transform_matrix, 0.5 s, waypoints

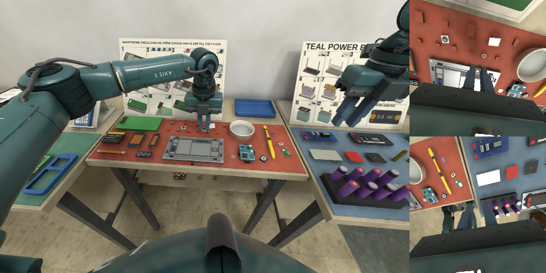R 434 -308 163, -1 1 -100, 0 -100 -1, 24. L 522 41 50, 0 -1 -100, 0 -100 1, 12. Base. Camera 112 7 385, 73 6 -68, 8 -100 0
right matrix: 1.000 -0.005 -0.007 0.434 -0.004 -1.000 0.007 -0.308 -0.007 -0.007 -1.000 0.163; gripper: 0.024
left matrix: 1.000 -0.004 0.001 0.522 -0.004 -1.000 -0.005 0.041 0.001 0.005 -1.000 0.050; gripper: 0.012
base: 0.000 0.000 0.000

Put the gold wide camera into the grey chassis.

right matrix: 1.000 -0.005 -0.007 0.434 -0.005 -1.000 0.006 -0.308 -0.007 -0.006 -1.000 0.163
left matrix: 1.000 -0.004 -0.005 0.469 -0.004 -1.000 0.001 0.129 -0.005 -0.001 -1.000 0.048; gripper: 0.010
